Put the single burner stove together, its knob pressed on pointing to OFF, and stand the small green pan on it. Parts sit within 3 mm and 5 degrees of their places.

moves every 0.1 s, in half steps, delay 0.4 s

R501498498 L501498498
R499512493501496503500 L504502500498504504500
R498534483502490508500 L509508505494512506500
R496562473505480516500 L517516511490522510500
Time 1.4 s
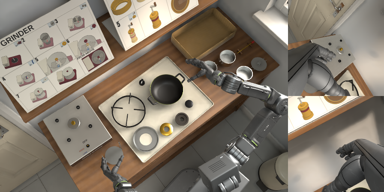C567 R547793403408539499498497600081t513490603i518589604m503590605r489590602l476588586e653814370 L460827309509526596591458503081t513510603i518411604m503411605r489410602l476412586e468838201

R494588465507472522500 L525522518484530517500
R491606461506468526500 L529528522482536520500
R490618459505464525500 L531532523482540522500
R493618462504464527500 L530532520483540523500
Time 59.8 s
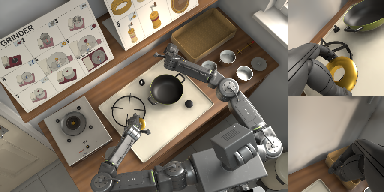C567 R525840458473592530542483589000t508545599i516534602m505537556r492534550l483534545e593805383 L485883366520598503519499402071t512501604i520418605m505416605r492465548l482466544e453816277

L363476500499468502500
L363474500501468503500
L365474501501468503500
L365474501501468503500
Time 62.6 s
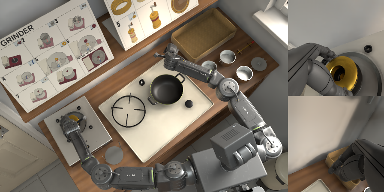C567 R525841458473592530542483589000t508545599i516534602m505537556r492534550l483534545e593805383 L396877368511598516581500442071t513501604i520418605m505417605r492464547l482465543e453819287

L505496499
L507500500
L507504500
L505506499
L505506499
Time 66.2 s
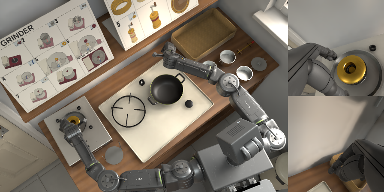C567 R521840460471592528534483593000t508545599i516534602m505537556r492534550l483534545e596805392 L400868359510598517586500449081t512511603i520410604m506410605r492466555l482468550e464816282

hold
hold
hold
hold
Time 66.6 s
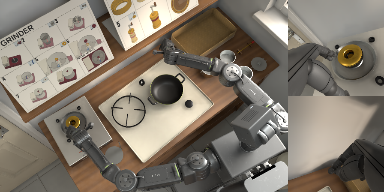C567 R519841464468592524525484595000t508545599i516534602m505537556r492534550l483534545e598805402 L407867352508598517590500457081t512511603i520410604m506410605r492466555l482468550e478816280

hold
hold
hold
hold
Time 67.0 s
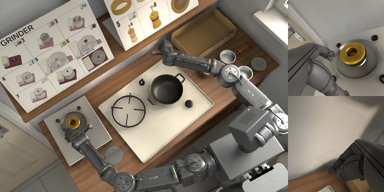C567 R517840462468592525525483595000t508545599i516534602m505537556r492534550l483534545e598805402 L405868350509598518590500457081t512511603i520410604m506410605r492466555l482468550e477816280

hold
hold
hold
hold
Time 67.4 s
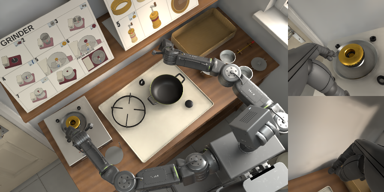C567 R518841463468592524525483595000t508545599i516534602m505537556r492534550l483534545e598805402 L406868351508598518590500457081t512511603i520410604m506410605r492466555l482468550e477816280

hold
hold
hold
hold
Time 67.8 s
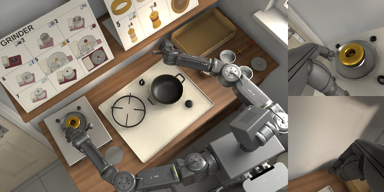C567 R518840463468592524525483595000t508545599i516534602m505537556r492534550l483534545e598805402 L406868351508598518590500457081t512511603i520410604m506410605r492466555l482468550e477816280

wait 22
Li498501500m499507500
Li496501500m498525495
Li494500500m499544478
Li494500499m500543461
Li496500500m501525464
Lm500508483
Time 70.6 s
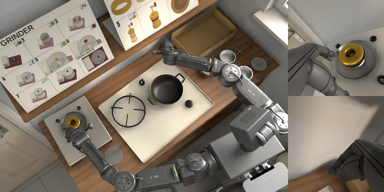C567 R518840463468592524525483595000t508545599i516534602m505537556r492534550l483534545e598805402 L406868351508598518590500457081t512511603i520411604m505412605r492466555l482468550e477816280

Lm501501493
hold
L510498501t500492501i500503501
L533502508504502498500t500486502i500508502
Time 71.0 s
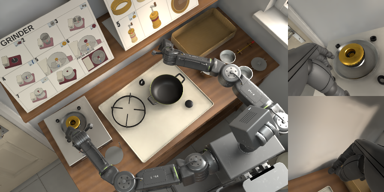C567 R518840463468592524525483595000t508545599i516534602m505537556r492534550l483534545e598805402 L406868351508598518590500457062t512511603i513411604m504462569r492466555l482468550e477816280

L562504514505504497500t500492501i500511501
L595508522510506495500t500495500i500506500
L617512527512506492500t500496500i500504500
L631514532514508491500i500504500
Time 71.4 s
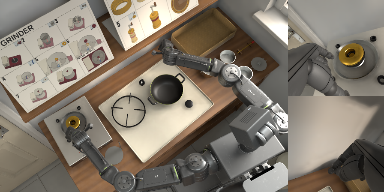C567 R518840463468592524525483595000t508545599i516534602m505537556r492534550l483534545e598805402 L406868351508598518590500457059t512509604i513412604m505463563r492466555l482468550e477816280

L636516533514508491500t500494501i500508501m500500499l500500499
L637516535514508491500t500499500i500502500m500501500l500499500
L637516537515508489500t500494500i500506500m500501499
L637516535515508489500t501486499i501514499m500500497r500500498l500500498
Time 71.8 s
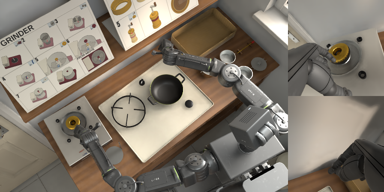C567 R518840463468592524525483595000t508545599i516534602m505537556r492534550l483534545e598805402 L419869355511597522589500455044t513499605i513421605m505463563r492466555l482468550e479814273

L639516536515508489500t500499500i500502500m499500500r499500500l500501500
L637514535514508491500t500506500i500493500m500500501r500500501l500500501
L637514535514510491500m500500502l500500501
L636516536514510491500
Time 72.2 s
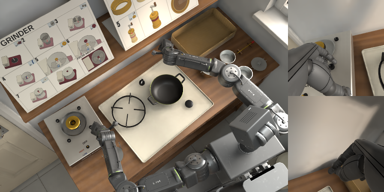C567 R518840463468592524525483595000t508545599i516534602m505537556r492534550l483534545e598805402 L441872361516594529587500451036t513494605i513427606m505464562r492466555l482467550e481811268

L634516535514508491500
L634516535514508491500
L634514535514508491500
L634516535514508491500
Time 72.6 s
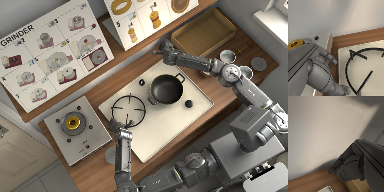C567 R518840463468592524525483595000t508545599i516534602m505537556r492534550l483534545e598805402 L464875367522591535585500447036t513494605i513427606m505464562r492466555l482467550e481812267

L634516535514508491500e491548553
L634516535514508491500e493554560
L634514535514508491500e496560565
L634514535514508491500e502570571
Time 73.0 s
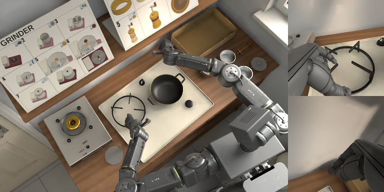C567 R518840463468592524525483595000t508545599i516534602m505537556r492534550l483534545e598805402 L486878373528587541583500444038t513496605i513426606m505463562r492466556l482467550e480816271

L634514535514508491500e511578576
L634516535515508492500e518584580
L634516535515508492500
L634516535515508492500
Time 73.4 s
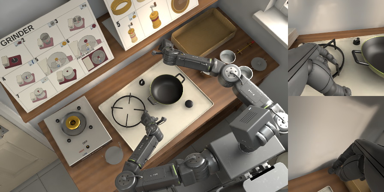C567 R518840463468592524525483595000t508545599i516534602m505537556r492534550l483534545e598805402 L508880380535582546580500440039t513496605i513426606m505463562r492466556l482467550e478825281

L630520536514508491500
L613534538514508491500e553580567
L592546538512508492500e551568555
L563548531510506495500e542550537
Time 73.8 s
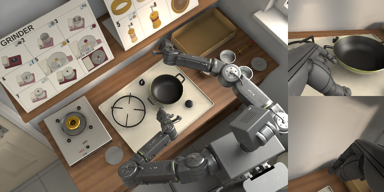C567 R518840463468592524525483595000t508545599i516534602m505537556r492534550l483534545e598805402 L531883386541576551577501436039t513496605i513426606m505463562r492466556l482467550e481839294

L541540523507504495500e530534521
L521524513
hold
hold
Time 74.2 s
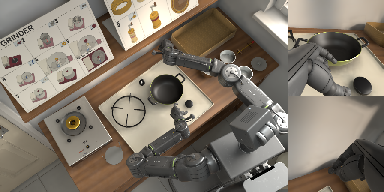C567 R518840463468592524525483595000t508545599i516534602m505537556r492534550l483534545e598805402 L551888393547569554574502433039t513496605i513426606m505463562r492466556l482467550e489853306

hold
hold
hold
L501500498
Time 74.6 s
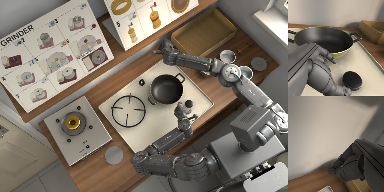C567 R518840463468592524525483595000t508545599i516534602m505537556r492534550l483534545e597805402 L556893396549567556573502432039t513496605i513426606m505463562r492466556l482467550e493858308

L500500500
hold
L500500500
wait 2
L504502501
L514516512
L526532522
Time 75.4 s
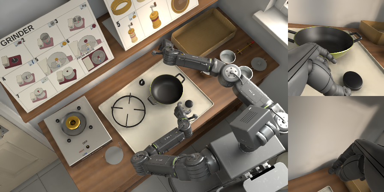C567 R518840463468592524525483595000t508545599i516534602m505537556r492534550l483534545e597805402 L555894396549567556573502432039t513496605i513426606m505463562r492466556l482467550e493857308

L532540530
L533540532
L530534529
L524528524e525516529
L517518514
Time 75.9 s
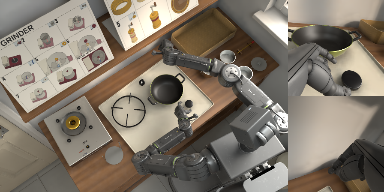C567 R518840463468592525525483595000t508545599i516534602m505537556r492534550l483534545e597805402 L557896398549567556573503432039t513496605i513426606m505463562r492466556l482467550e495859310

hold
hold
hold
hold
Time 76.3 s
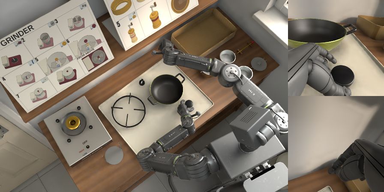C567 R518840463468592524525483595000t508545599i516534602m505537556r492534550l483534545e597805402 L562903403549567556573502432039t513496605i513426606m505463562r492466556l482467550e501864314

Lt500497500i500504500
hold
L503500500i500504500
Lt500498500i500504500
Lt500498500i500504500
Lt500498500i500504500
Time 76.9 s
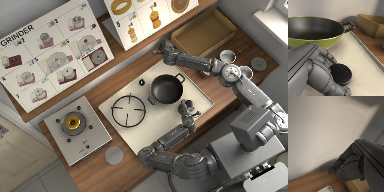C567 R518840463468592524525483595000t508545599i516534602m505537556r492534550l483534545e597805402 L562904404549567556573502432038t513495605i513426606m505463562r492466556l482467550e501864316

Lt500497500i500501500
Li500504500
Lt501491499i501511499m500500498r500500498l500500498
Lt501484498i501517497m500500497l501500498
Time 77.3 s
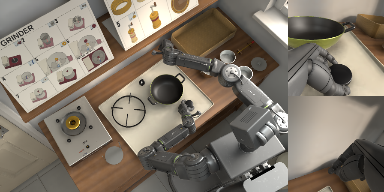C567 R518840463468592524525483595000t508545599i516534602m505537556r492534550l483534545e597805402 L562904404549567556573502432032t513492605i513431606m505463562r492466556l482467550e502864316

L501496498t501483498i501517497r500500497
L501492498t501480497i502519496m500500497l501499498
L501480498r500500498
L503464500502498501500m500500497r500500498l500500498
L503438497502494501500r500500498l500500498
L503408497500486500500e494484522
L484394491500480500500m500500498r500500498l500500498e486478519
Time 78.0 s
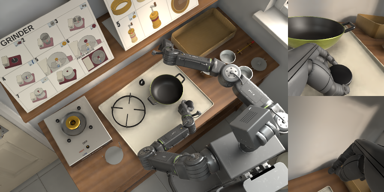C567 R518840463468592524525483595000t508545599i516534602m505537556r492534550l483534545e597805402 L562904404549567556573502432029t512491605i512434605m505463559r492466553l483467548e501864316

L454398486500476500500e473470503
L419422477500474500500m500500498r500500498l500499498e459464477
L390448474502474501500e447456451
L376470469502474501500e444452433
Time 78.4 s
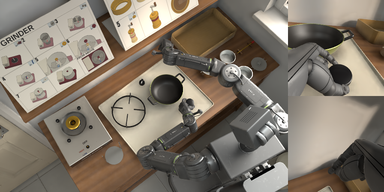C567 R518840463468592524525483595000t508545599i516534602m505537556r492534550l483534545e597805402 L562895404547567557575503434029t512490605i513434605m505463556r492466551l482467545e501863317

L369482468500474500500t502480497m500499499r499499499l500499500e445446426
L369486468500476500500e452444424
L369486468500476500500e457440425
L370484469502476501500e462440427
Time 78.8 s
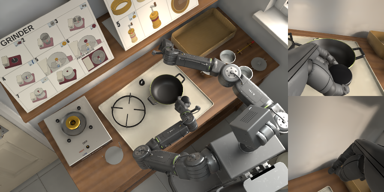C567 R518841463468592524525483595000t508545599i516534602m505537556r492534550l483534545e598805402 L551881401539567563584503446029t512490605i513434605m505463554r492466548l482466543e494857315

L370484469500474503500t503480497r500499499e468440433
L370484469502474501500e474438435
L369484468500474500500
L369484468500476500500
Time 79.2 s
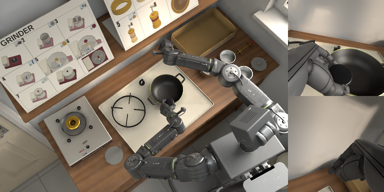C567 R518840463468592524525483595000t508545599i516534602m505537556r492534550l483534545e598805402 L528878396530567568591503458030t512490605i513434605m505462553r491465548l482465543e486848301

L370484469500476500500
L370484469499476502500
L370484469500476503500
L370484469502476501500
